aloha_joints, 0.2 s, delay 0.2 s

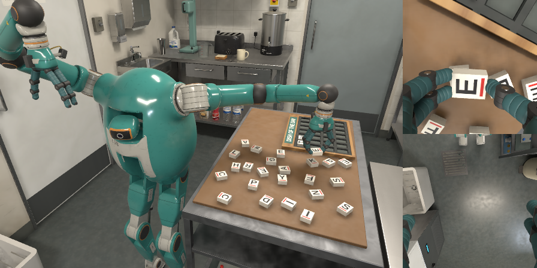R joints 125 43 -60 83 121 -115 -12, 369 -40 388, 0 0 -100, 0 100 0, 126, tips 0 -75 146, 12 74 147, -12 74 147. L joints -63 38 82 88 -100 104 51, -183 694 76, 2 0 -100, -45 89 -1, 35, tips 0 26 145, 12 -27 146, -12 -27 146. Torso joints 484. Base. Camera 903 702 679, -80 -38 -47, -42 91 -2
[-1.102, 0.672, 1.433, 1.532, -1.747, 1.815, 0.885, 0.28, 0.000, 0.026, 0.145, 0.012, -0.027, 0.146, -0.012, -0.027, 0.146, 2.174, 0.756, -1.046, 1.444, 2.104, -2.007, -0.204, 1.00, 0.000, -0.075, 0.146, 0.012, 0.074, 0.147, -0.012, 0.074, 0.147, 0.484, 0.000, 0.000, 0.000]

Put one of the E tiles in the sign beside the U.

[-1.155, 0.498, 1.559, 1.450, -1.799, 1.869, 0.369, 0.16, 0.000, 0.018, 0.143, 0.012, -0.021, 0.145, -0.012, -0.020, 0.145, 2.179, 0.757, -1.045, 1.446, 2.105, -2.009, -0.201, 1.00, 0.000, -0.075, 0.146, 0.012, 0.074, 0.147, -0.012, 0.074, 0.147, 0.483, 0.000, 0.000, 0.000]
